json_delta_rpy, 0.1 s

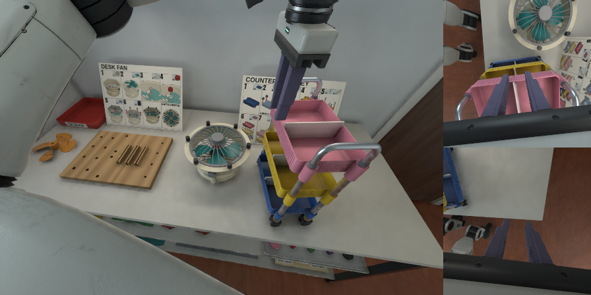R 519 -400 344, 0 0 -100, 18 -98 0, 32. L 490 38 371, 1 0 -100, 91 42 1, 32. Base. Head 23 48. Camera 142 31 598, 62 26 -74, 39 -92 0

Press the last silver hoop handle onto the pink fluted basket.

{"left": {"position": {"x": -6.4, "y": 19.6, "z": -7.4}}}
